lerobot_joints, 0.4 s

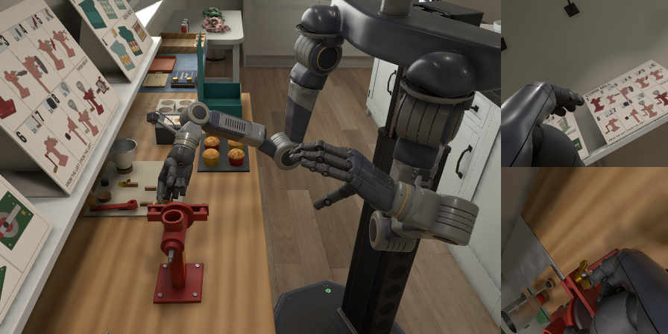R joints -1 19 6 96 45 -81 97, 547 -62 200, 33 95 0, 39 -14 -91, 32, tips 15 16 124, 13 83 125, 6 43 74, -10 40 66, -21 39 60. L joints 31 1 34 130 108 -90 -44, 343 233 382, 71 -58 -40, -34 21 -92, 96, tips 15 12 123, 21 -106 124, 4 -106 125, -13 -107 122, -28 -104 102. Torso joints 607. Base. Camera 670 742 781, -33 -78 -54, -93 37 2
{"right_j1.pos": -0.5, "right_j2.pos": 18.7, "right_j3.pos": 6.3, "right_j4.pos": 95.6, "right_j5.pos": 44.9, "right_j6.pos": -80.9, "right_j7.pos": 97.1, "right_grip.pos": 33, "right_thumb_x.pos": 15.1, "right_thumb_y.pos": 16.3, "right_thumb_z.pos": 124.2, "right_index_x.pos": 12.9, "right_index_y.pos": 83.0, "right_index_z.pos": 125.3, "right_middle_x.pos": 6.5, "right_middle_y.pos": 43.1, "right_middle_z.pos": 74.1, "right_ring_x.pos": -9.7, "right_ring_y.pos": 40.2, "right_ring_z.pos": 65.8, "right_little_x.pos": -21.1, "right_little_y.pos": 39.4, "right_little_z.pos": 59.6, "left_j1.pos": 30.7, "left_j2.pos": 1.0, "left_j3.pos": 34.3, "left_j4.pos": 130.1, "left_j5.pos": 107.9, "left_j6.pos": -90.4, "left_j7.pos": -44.3, "left_grip.pos": 100, "left_thumb_x.pos": 15.0, "left_thumb_y.pos": 12.0, "left_thumb_z.pos": 123.1, "left_index_x.pos": 21.1, "left_index_y.pos": -105.7, "left_index_z.pos": 124.2, "left_middle_x.pos": 4.0, "left_middle_y.pos": -106.2, "left_middle_z.pos": 125.3, "left_ring_x.pos": -12.5, "left_ring_y.pos": -106.9, "left_ring_z.pos": 121.5, "left_little_x.pos": -28.1, "left_little_y.pos": -104.4, "left_little_z.pos": 102.2, "t1.pos": 607.5, "forward.pos": 0.0, "left.pos": 0.0, "turn_left.pos": 0.0}

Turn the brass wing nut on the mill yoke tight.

{"right_j1.pos": 0.5, "right_j2.pos": 23.4, "right_j3.pos": 6.8, "right_j4.pos": 88.9, "right_j5.pos": 45.2, "right_j6.pos": -80.2, "right_j7.pos": 94.6, "right_grip.pos": 29, "right_thumb_x.pos": 15.5, "right_thumb_y.pos": 16.8, "right_thumb_z.pos": 124.0, "right_index_x.pos": 14.9, "right_index_y.pos": 75.0, "right_index_z.pos": 125.3, "right_middle_x.pos": 6.5, "right_middle_y.pos": 43.1, "right_middle_z.pos": 74.2, "right_ring_x.pos": -9.8, "right_ring_y.pos": 40.2, "right_ring_z.pos": 65.8, "right_little_x.pos": -21.7, "right_little_y.pos": 39.5, "right_little_z.pos": 59.2, "left_j1.pos": 30.5, "left_j2.pos": 1.1, "left_j3.pos": 34.1, "left_j4.pos": 129.9, "left_j5.pos": 107.6, "left_j6.pos": -90.3, "left_j7.pos": -44.4, "left_grip.pos": 100, "left_thumb_x.pos": 15.0, "left_thumb_y.pos": 12.0, "left_thumb_z.pos": 123.1, "left_index_x.pos": 21.1, "left_index_y.pos": -105.6, "left_index_z.pos": 124.2, "left_middle_x.pos": 4.0, "left_middle_y.pos": -106.2, "left_middle_z.pos": 125.3, "left_ring_x.pos": -12.6, "left_ring_y.pos": -106.9, "left_ring_z.pos": 121.5, "left_little_x.pos": -28.2, "left_little_y.pos": -104.4, "left_little_z.pos": 102.2, "t1.pos": 607.6, "forward.pos": -0.3, "left.pos": 0.0, "turn_left.pos": 0.0}
